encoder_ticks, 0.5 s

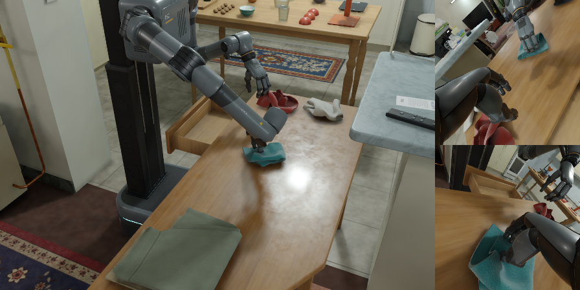R joints 74 44 -119 56 -20 65 49, 535 -170 750, -2 2 -100, -55 84 2, 28, tips 17 24 123, 26 69 124, 6 69 125, -15 69 121. L joints -11 14 -27 134 8 -80 3, 428 106 841, 1 -1 -100, -88 47 -1, 44, tips 17 -17 124, 26 -77 125, 6 -77 125, -15 -77 121. Torso joints 637. Base. Camera 884 -1415 1657, -32 76 -57, 93 38 -1
2891,2549,697,2688,1818,2789,2608,28,17,24,123,26,69,124,6,69,125,-15,69,121,1926,2206,1736,3574,2133,1133,2077,44,17,-17,124,26,-77,125,6,-77,125,-15,-77,121,637,0,0,2048

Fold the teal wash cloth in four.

2887,2546,697,2684,1818,2788,2606,15,17,32,123,25,64,124,6,65,124,-14,60,121,1927,2206,1736,3573,2134,1133,2077,44,17,-17,124,26,-78,125,6,-78,125,-16,-77,121,637,0,0,2048
